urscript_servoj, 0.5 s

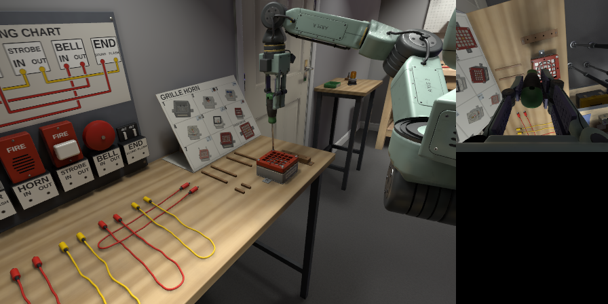R joints 65 119 -73 89 -60 106 123, 692 -112 232, -1 0 -100, -100 2 1, 31. Torso joints 615. Base. Camera 131 483 449, 73 -52 -44, -60 -80 -6
servoj([1.1372, 2.0748, -1.2789, 1.5506, -1.0510, 1.8421, 2.1493])
rq_move(189)
set_torso([0.615])
set_base([0.000, 0.000, 0.0000])

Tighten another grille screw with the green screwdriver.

servoj([1.1594, 2.1178, -1.3231, 1.5560, -1.0067, 1.7926, 2.8039])
rq_move(209)
